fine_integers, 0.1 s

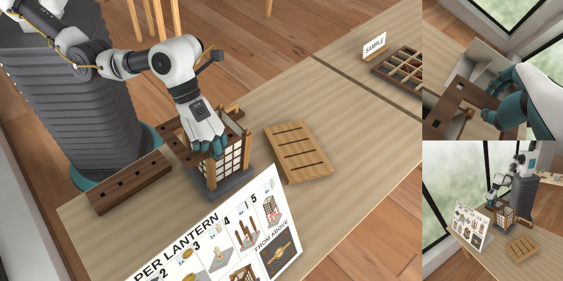R 575 -610 269, 1 0 -100, 57 -82 0, 24, tips 15 25 124, 24 64 125, 6 64 125, -10 42 56, -22 42 51. Base. Camera 588 -1030 833, -2 61 -79, 100 -1 -3
57492,-60955,26893,-30001,-9304,-90,2417,1519,2512,12422,2352,6416,12510,638,6442,12466,-1037,4199,5614,-2167,4154,5140,0,0,0

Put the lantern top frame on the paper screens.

61081,-57042,26270,-29964,-9288,-25,935,1811,5281,11507,2153,5103,12093,535,5214,11973,-1058,4218,5575,-2122,4159,5152,-1,4,0
